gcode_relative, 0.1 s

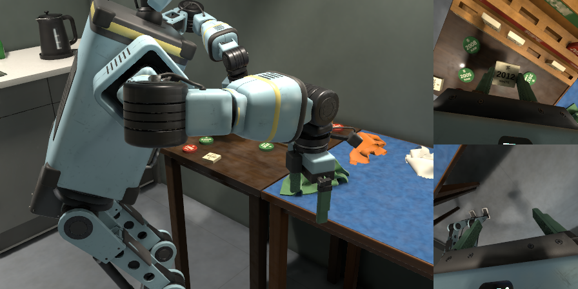R 336 -507 957, 0 0 -100, 0 -100 0, 110. L 439 224 888, 17 19 -97, 74 -67 -1, 47. Base. Camera -29 -1198 1442, 23 88 -42, 96 -27 -4

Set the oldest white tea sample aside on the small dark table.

T2 G91 G1 X-5.6 Y-8.6 Z-20.4 A0.1 B-0.1 C0.6 S35.8
